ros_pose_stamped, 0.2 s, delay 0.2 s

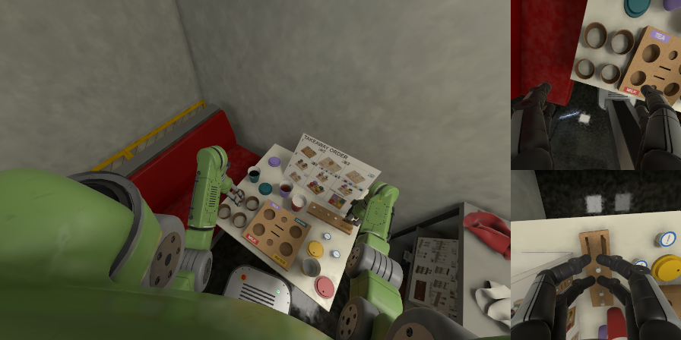R 529 -326 111, 0 1 -100, -95 32 0, 6, tips 18 -13 145, 18 8 144, -18 9 144, -18 -8 144. L 376 263 257, 0 0 -100, 0 -100 0, 126, tips 18 74 147, 18 -74 147, -18 -74 147, -18 74 147. Base. Camera 101 23 929, 54 19 -82, 33 -95 0
right_pose: {position: {x: 0.5294, y: -0.3265, z: 0.1108}, orientation: {x: -0.585, y: 0.811, z: 0.003, w: 0.001}}
right_gripper: {position: 0.0058}
right_thumb: {thumb_x: 0.0184, thumb_y: -0.0135, thumb_z: 0.1449}
right_index: {index_x: 0.0184, index_y: 0.0083, index_z: 0.1439}
right_middle: {middle_x: -0.0184, middle_y: 0.0085, middle_z: 0.1440}
right_ring: {ring_x: -0.0184, ring_y: -0.0085, ring_z: 0.1440}
left_pose: {position: {x: 0.3760, y: 0.2628, z: 0.2569}, orientation: {x: 1.000, y: 0.000, z: -0.001, w: 0.000}}
left_gripper: {position: 0.1261}
left_thumb: {thumb_x: 0.0184, thumb_y: 0.0740, thumb_z: 0.1466}
left_index: {index_x: 0.0184, index_y: -0.0741, index_z: 0.1465}
left_middle: {middle_x: -0.0184, middle_y: -0.0741, middle_z: 0.1465}
left_ring: {ring_x: -0.0184, ring_y: 0.0741, ring_z: 0.1465}
base: {forward: 0.0000, left: 0.0000, turn_left: 0.000}

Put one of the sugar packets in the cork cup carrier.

right_pose: {position: {x: 0.5398, y: -0.3479, z: 0.0999}, orientation: {x: -0.619, y: 0.786, z: -0.002, w: 0.001}}
right_gripper: {position: 0.0166}
right_thumb: {thumb_x: 0.0184, thumb_y: -0.0162, thumb_z: 0.1462}
right_index: {index_x: 0.0184, index_y: 0.0159, index_z: 0.1468}
right_middle: {middle_x: -0.0184, middle_y: 0.0159, middle_z: 0.1472}
right_ring: {ring_x: -0.0184, ring_y: -0.0159, ring_z: 0.1472}
left_pose: {position: {x: 0.3762, y: 0.2626, z: 0.2568}, orientation: {x: 1.000, y: 0.000, z: 0.000, w: 0.000}}
base: {forward: -0.0001, left: 0.0000, turn_left: 0.000}
